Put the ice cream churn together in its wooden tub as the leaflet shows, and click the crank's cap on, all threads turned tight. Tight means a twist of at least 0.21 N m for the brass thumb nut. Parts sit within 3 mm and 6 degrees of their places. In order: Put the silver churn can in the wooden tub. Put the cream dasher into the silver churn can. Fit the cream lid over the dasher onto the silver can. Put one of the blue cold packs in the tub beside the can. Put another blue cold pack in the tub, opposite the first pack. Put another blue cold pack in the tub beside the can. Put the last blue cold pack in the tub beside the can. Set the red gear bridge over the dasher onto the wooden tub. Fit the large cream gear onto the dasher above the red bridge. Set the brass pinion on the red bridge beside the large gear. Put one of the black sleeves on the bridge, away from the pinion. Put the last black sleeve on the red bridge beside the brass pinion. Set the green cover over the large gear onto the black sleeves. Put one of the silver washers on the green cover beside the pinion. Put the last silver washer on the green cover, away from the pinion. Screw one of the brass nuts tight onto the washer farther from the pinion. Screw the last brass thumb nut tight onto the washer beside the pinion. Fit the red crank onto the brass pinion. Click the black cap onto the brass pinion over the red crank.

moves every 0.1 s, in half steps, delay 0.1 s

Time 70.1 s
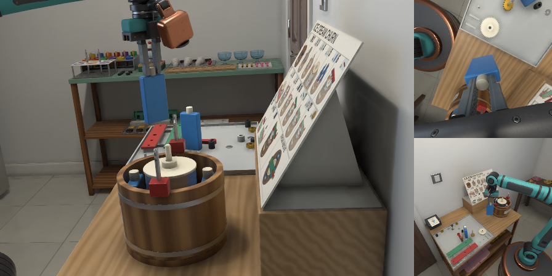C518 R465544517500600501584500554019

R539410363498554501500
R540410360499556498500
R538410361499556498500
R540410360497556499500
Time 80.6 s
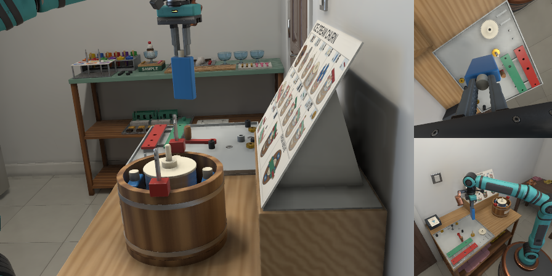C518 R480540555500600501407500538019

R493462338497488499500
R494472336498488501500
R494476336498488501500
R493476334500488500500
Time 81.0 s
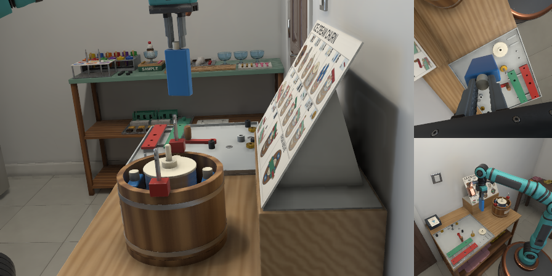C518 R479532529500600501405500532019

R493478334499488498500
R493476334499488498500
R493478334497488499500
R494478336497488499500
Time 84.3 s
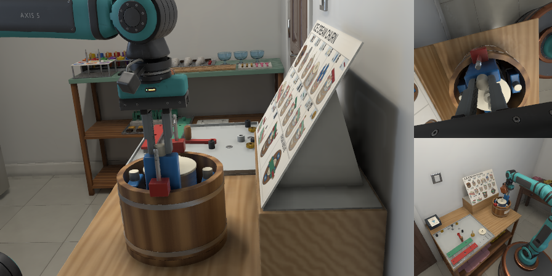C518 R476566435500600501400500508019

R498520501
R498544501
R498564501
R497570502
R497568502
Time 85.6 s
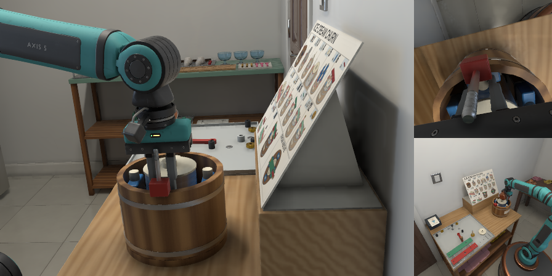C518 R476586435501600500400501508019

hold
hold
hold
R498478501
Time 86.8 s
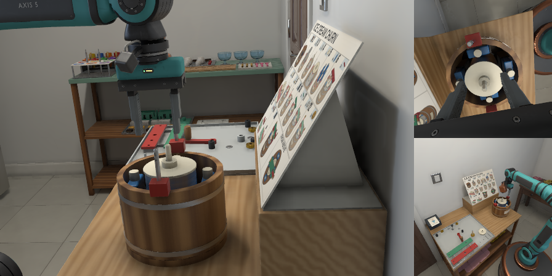C518 R474557444501600500400501508058

R471490652
R472514656
R472530656
R472538656
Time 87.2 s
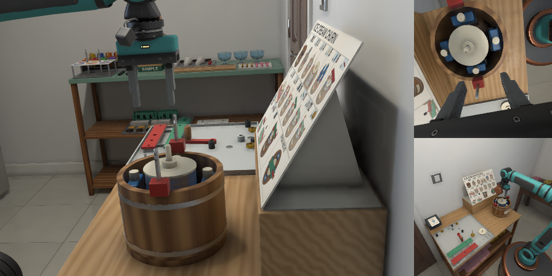C518 R471553468501600500400501508058

R472542654
R472544654
R471544655
R471544655
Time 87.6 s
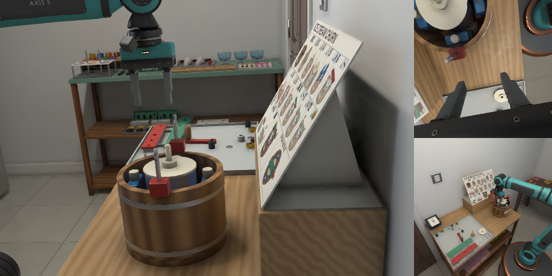C518 R467559494501600499400501508058

R471544655
R472544654
R472544654
R471544655
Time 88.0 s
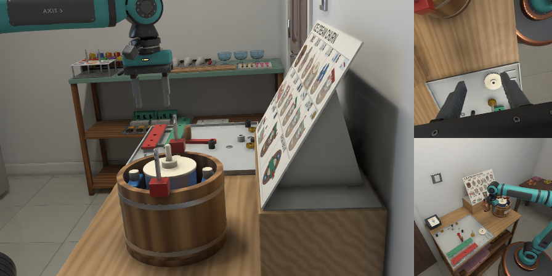C518 R463566519501600499400501508058

R471544655
R471544655501498502500
R471544655
R471542655
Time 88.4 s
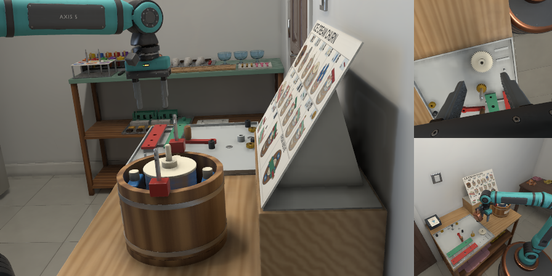C518 R459573544501600499400501508058

R471542655
R471542652
R471544652
R471544652
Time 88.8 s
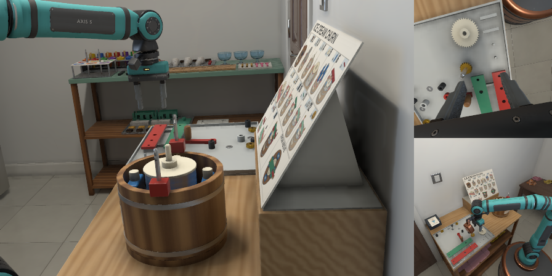C518 R455581570500600499400500507058

R470546653
R472560645
R474582628
R480598599
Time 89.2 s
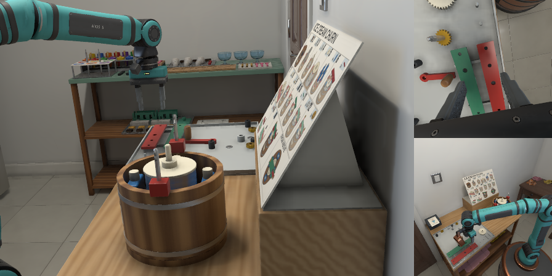C518 R451588595500600499400500507058

R487602562
R493582532
R496548509
R497518502
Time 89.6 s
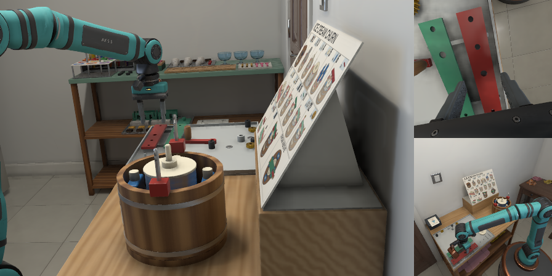C518 R449604608500600499400500507058

hold
hold
hold
R498522501
R498542501500502500500
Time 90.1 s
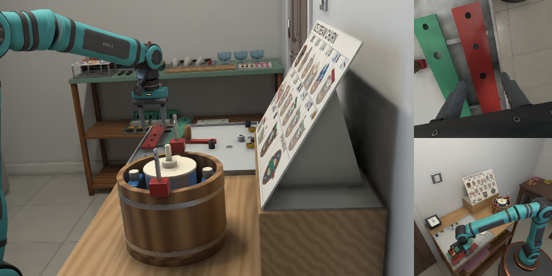C518 R448607608500600500400500507058

R498550501
R498538501
R498518501
hold
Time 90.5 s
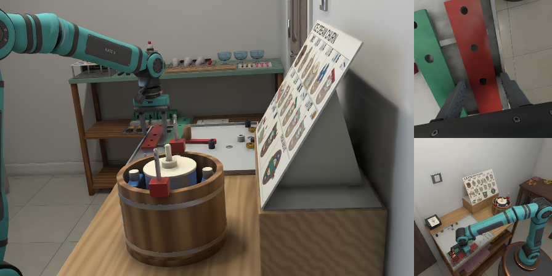C518 R449614609500600500400500508058

hold
hold
R497498499500500500460
R497498499500500500460
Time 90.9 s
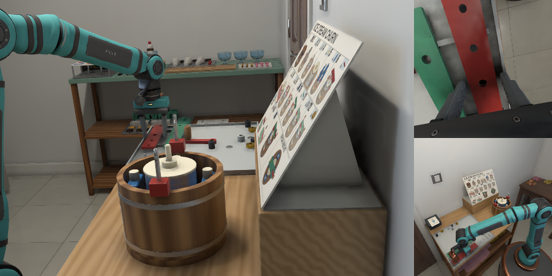C518 R449615609500600500400500508058

R497498499500500500460
R497498499500500500490
R498492497500500500490
R499464494500500500490
R500428484
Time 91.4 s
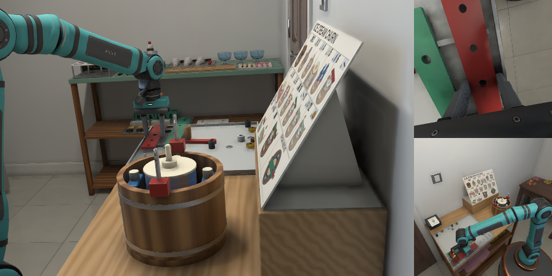C518 R449615609500600500400500508044

R506394458
R511382427
R519396392
R524416372
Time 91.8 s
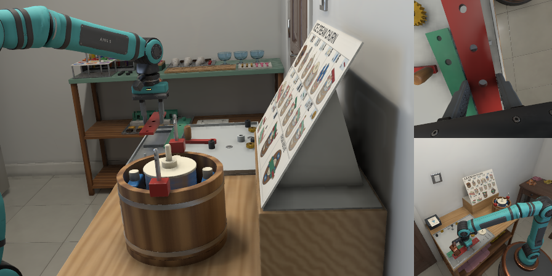C518 R450599601500600500400500508044

R526434356
R526442352
R526444352
R526444352
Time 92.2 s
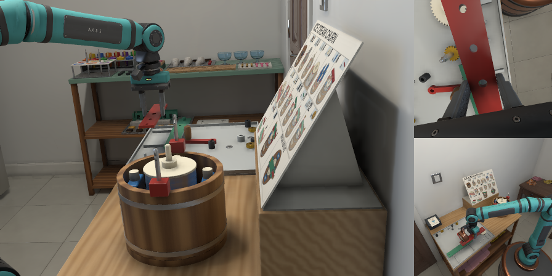C518 R454588578500600501400500508044

R526446352
R528444351
R528444351499500498500
R528444351
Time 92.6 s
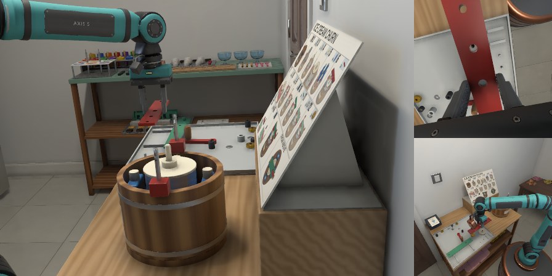C518 R459579554500600501400500508044

R527444349
R525444350
R528444351
R528444351
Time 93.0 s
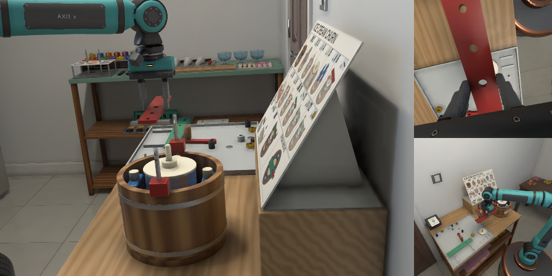C518 R463570529500600501400500508044

R528444351
R527444349
R527444349
R528444351
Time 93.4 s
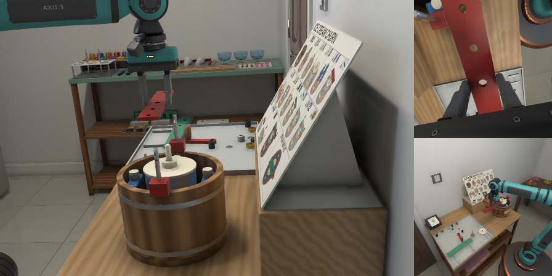C518 R467561504500600501400500508044

R528446351
R528446351
R527446349
R528450351
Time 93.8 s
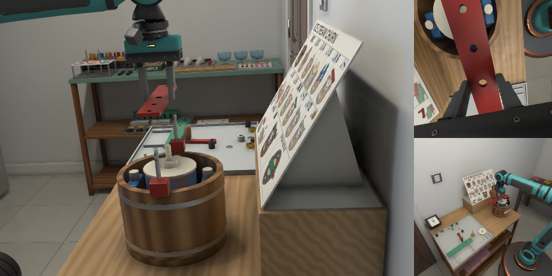C518 R472553480500600501400500508044

R527482358
R525518371
R518552407
R509566447
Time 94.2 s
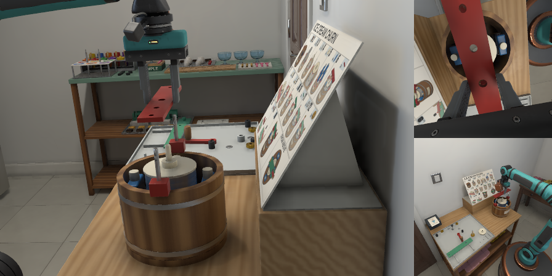C518 R476551457500600501400500508044

R503552480
R500530496
hold
hold
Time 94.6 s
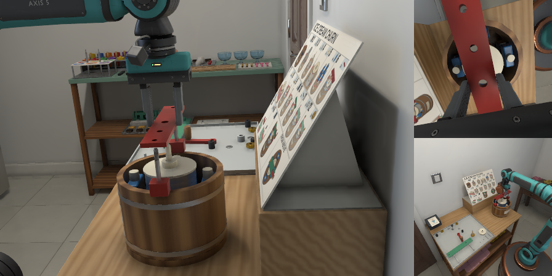C518 R477559452500600500400500508044

hold
R500504500
R500514500503502501500
R498524501
R498530501
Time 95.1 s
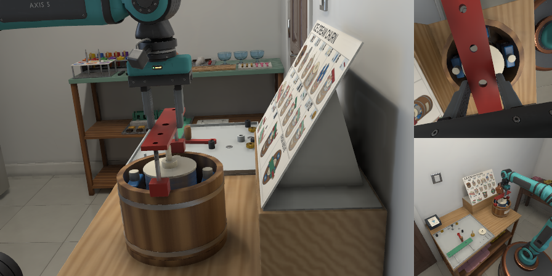C518 R477561452500600501400500508044

R498530501
R498526501
R498514501
hold
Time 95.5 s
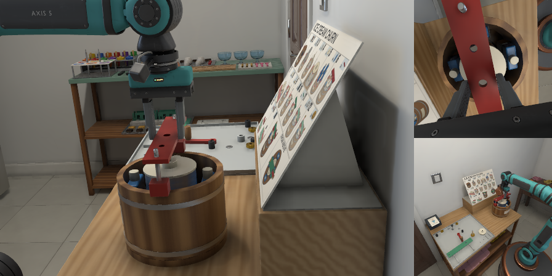C518 R477566453500600501400500508044

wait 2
R499498498
R499500498
R499500498499498498500
hold
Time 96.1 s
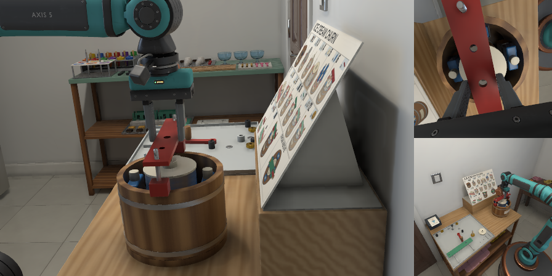C518 R477566452500600501400499508044

R497500499497496499500
hold
hold
R497498499
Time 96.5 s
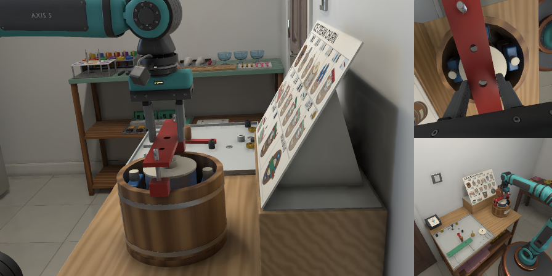C518 R477567452500600501400500508044

R499498498
R500500500502500499500
hold
hold
R500498500500500500500
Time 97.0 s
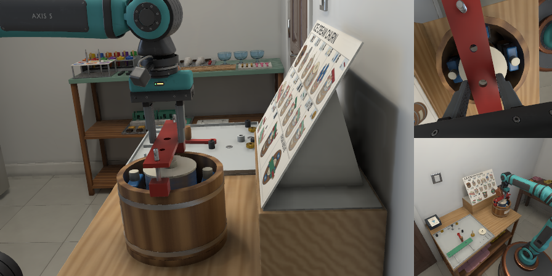C518 R477567452500600501400500508044

hold
hold
hold
R500504500
R500512500
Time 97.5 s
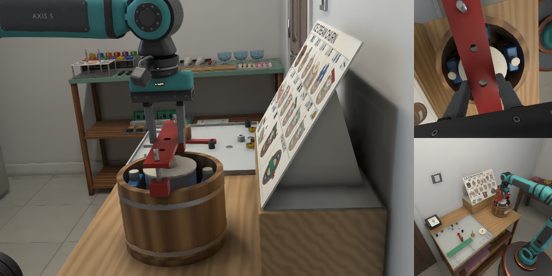C518 R477567452499600501400499508044

R500528500
R500538500
R500538500
R500530500
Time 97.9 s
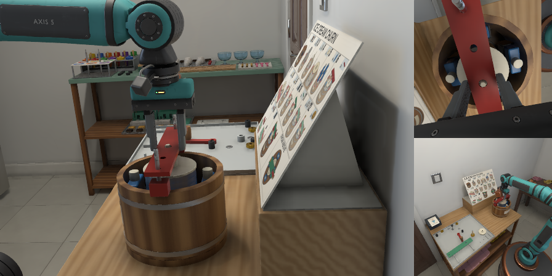C518 R477572452499600501400499508044

R499516498
R498508497
hold
hold
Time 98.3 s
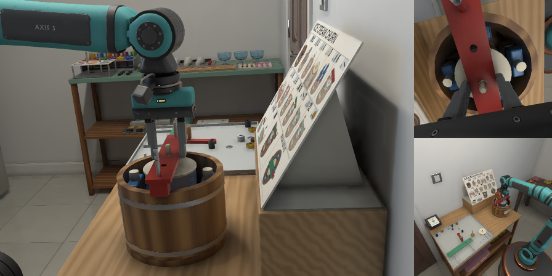C518 R477575452500600500400500508044

R498502497500500500514
hold
hold
hold
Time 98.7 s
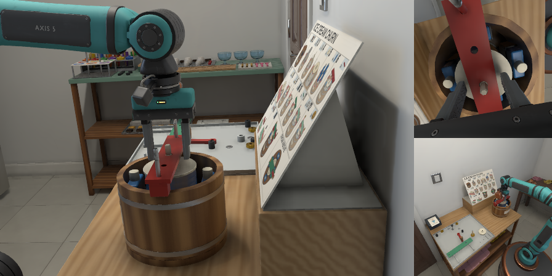C518 R477576452500600500400500508058

R497490502
R496460505502502499500
R495426512502504499500
R492396539500512500500
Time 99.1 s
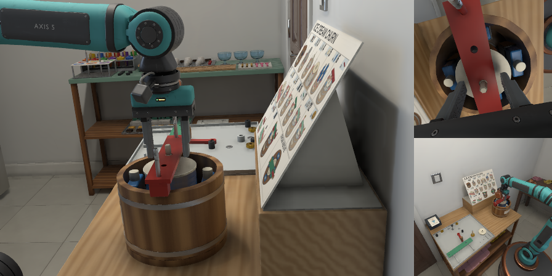C518 R477573452500600501400500509058

R487390570500520500500
R479414609500530500500
R473446635500538500500
R470478653500544500500
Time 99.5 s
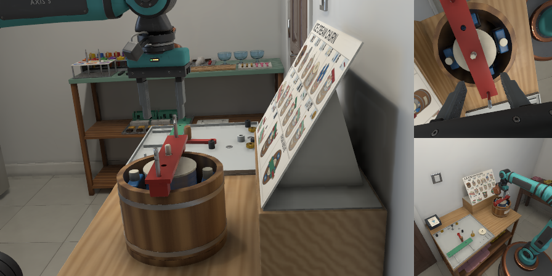C518 R475557464500600501402500520058

R470496657500546500500
R469506660500546500500
R469510660502546499500
R469514660502546499500
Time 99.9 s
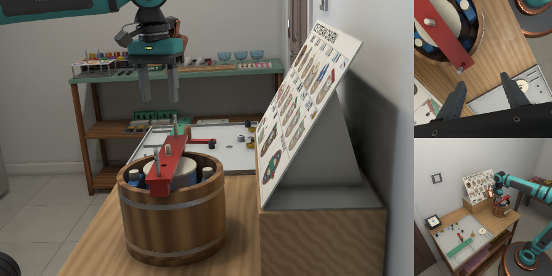C518 R471556490500600499411500545058

R468522658502546499500
R468538654503544501500
R471554650503542501500
R473576639503540501500
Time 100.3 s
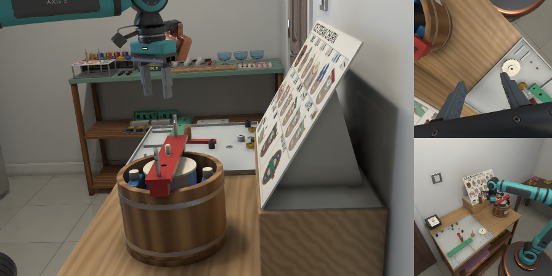C518 R466560516500600499425501567058

R475594627502536499500
R478616607502532499500
R481630587502526499500
R486644563503518501500
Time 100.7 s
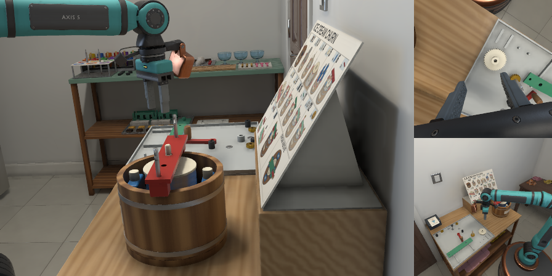C518 R463576537501600499441501580058

R489650545501512502500
R493636527503508501500
R495612515
R498570504502502499500
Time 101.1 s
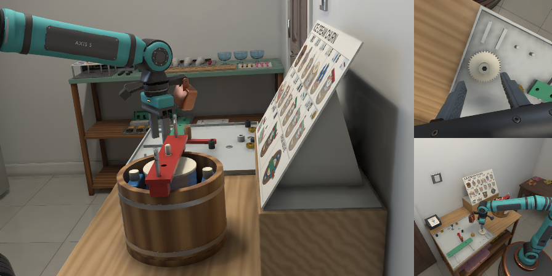C518 R462600544500600500447500585058

R497534499
hold
hold
hold
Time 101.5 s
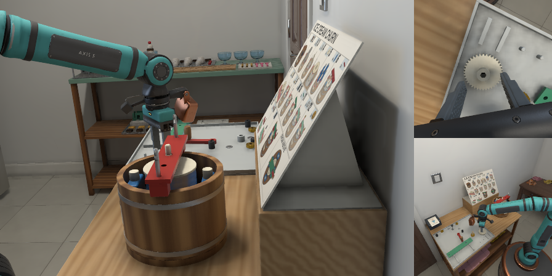C518 R462606545500600500447500585058

R497520499500500500484
R497540499
R497548499
R497538499
R497520499
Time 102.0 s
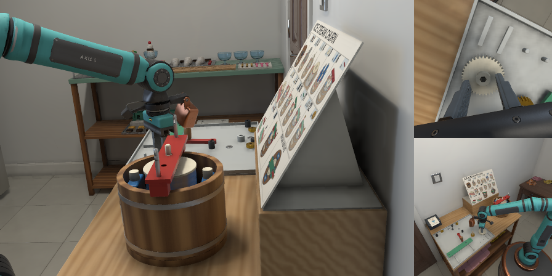C518 R462612545500600500447500585042

hold
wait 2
R497496499500500500460
R497496499500500500460
R499498498500500500460
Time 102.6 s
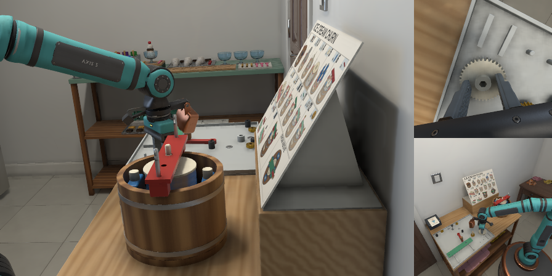C518 R462614545500600500447500585042

R499498498
R499498498500500500462
hold
R497492499
R498460497
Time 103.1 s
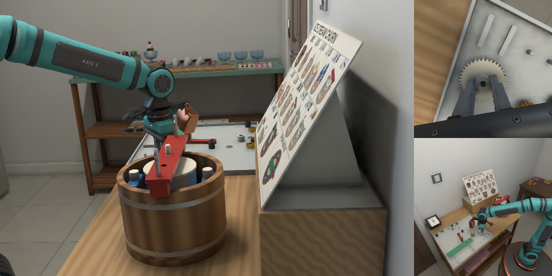C518 R462614545500600500447500585026

R499420494
R501376486
R501350474
R506342458
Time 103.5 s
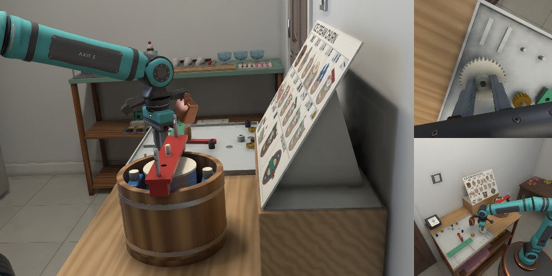C518 R462605544500600500447500585026

R508342440
R512354420500498500500
R514364403
R517382384499496498500
